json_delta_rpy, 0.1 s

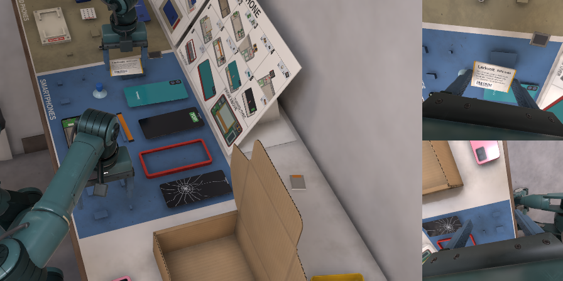R 330 -275 133, 0 -1 -100, -100 0 0, 92. L 496 188 65, 0 0 -100, 99 -14 0, 86. Base. Camera 210 -1015 1151, 28 60 -75, 94 -35 8

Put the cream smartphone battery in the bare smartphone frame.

{"left": {"position": {"x": -17.3, "y": -18.7, "z": 0.3}, "rotation": {"roll": -0.1, "pitch": 0.3, "yaw": -8.9}, "grip": 0.74}}
